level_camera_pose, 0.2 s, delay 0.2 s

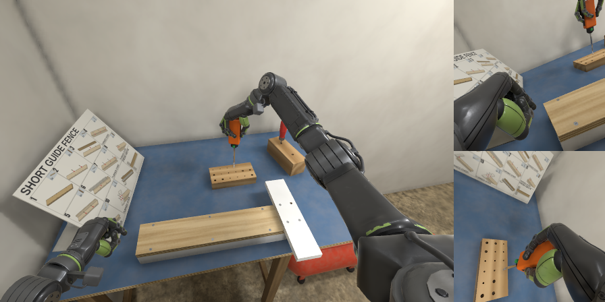R 29 437 630, 0 100 3, -95 -1 31, 20, tips 3 27 122, 21 47 118, 5 78 125, -11 80 122, -29 69 110. L -285 541 310, 28 83 48, 16 46 -88, 0, tips 21 -44 80, 17 -48 124, 6 -44 75, -10 -40 66, -22 -38 59. Base. Camera 1449, 0 63 78, 100 0 0
R507609408500600503405499531020t500500500i500500500m500500500r500500500l500500500 L429635327528583548516546412000t500500500i500500500m500500500r500500500l500500500 B500500500

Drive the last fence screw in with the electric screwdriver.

R507603408499600503405498531005t506540481i500498499m500476492r499491499l503498499 Li499500500m500501500l501500501
